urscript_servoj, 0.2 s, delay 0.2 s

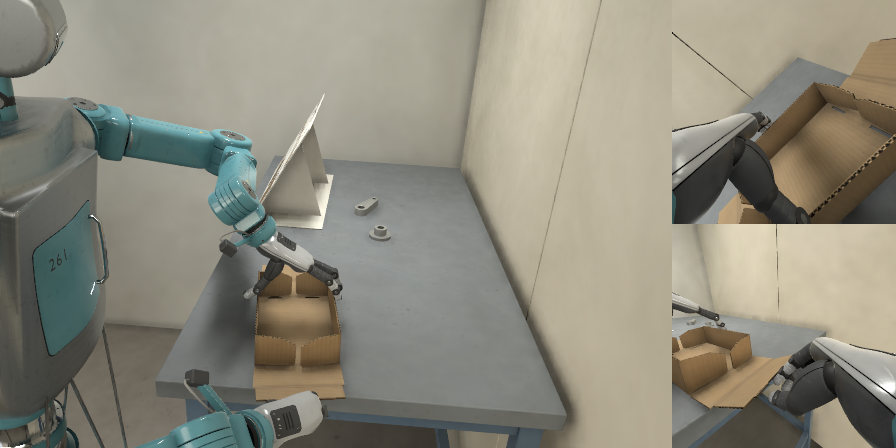R joints 31 48 -30 100 90 -40 8, 516 -171 28, -6 71 -70, 95 26 18, 9, tips 15 35 124, 21 59 126, 4 59 125. L joints 81 33 -85 117 36 -89 85, 499 94 48, 2 0 -100, -100 -4 -2, 96, tips 15 36 106, 21 -131 106, 3 -129 110. Torso joints 270. Base. Camera 550 -788 618, 2 91 -42, 100 0 5
servoj([0.5330, 0.8427, -0.5292, 1.7497, 1.5686, -0.7043, 0.1347]) # right
rq_move(231) # right
set_thumb([0.015, 0.035, 0.124]) # right
set_index([0.021, 0.059, 0.126]) # right
set_middle([0.004, 0.059, 0.125]) # right
servoj([1.4059, 0.5717, -1.4791, 2.0470, 0.6328, -1.5562, 1.4833]) # left
rq_move(0) # left
set_thumb([0.015, 0.036, 0.106]) # left
set_index([0.021, -0.131, 0.106]) # left
set_middle([0.003, -0.129, 0.110]) # left
set_torso([0.270])
set_base([0.000, 0.000, 0.0000])

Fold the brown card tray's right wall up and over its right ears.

servoj([0.6321, 0.8558, -0.5756, 1.8752, 1.3743, -0.7618, 0.4023]) # right
rq_move(228) # right
set_thumb([0.015, 0.034, 0.125]) # right
set_index([0.022, 0.061, 0.126]) # right
set_middle([0.004, 0.059, 0.126]) # right
servoj([1.3962, 0.5692, -1.4942, 2.0465, 0.5970, -1.5523, 1.4962]) # left
set_thumb([0.017, 0.032, 0.109]) # left
set_index([0.022, -0.129, 0.107]) # left
set_middle([0.003, -0.126, 0.111]) # left
